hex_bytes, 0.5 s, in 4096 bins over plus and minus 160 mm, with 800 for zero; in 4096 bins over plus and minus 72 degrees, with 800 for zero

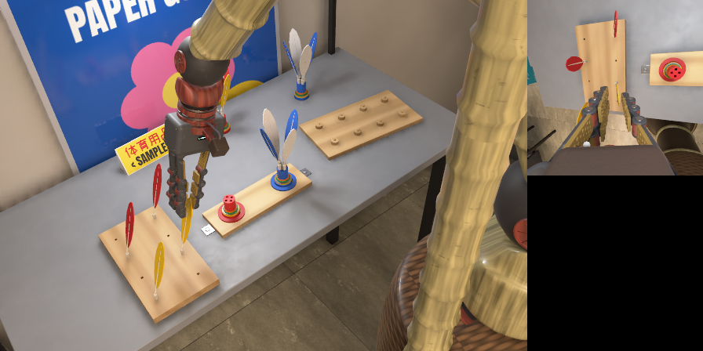R -193 724 688, -24 96 -17, 77 29 56, 22. Base. Camera 873, -5 70 72, 100 7 0

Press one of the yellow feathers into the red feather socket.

7F97FC94C800800800FFF800800800
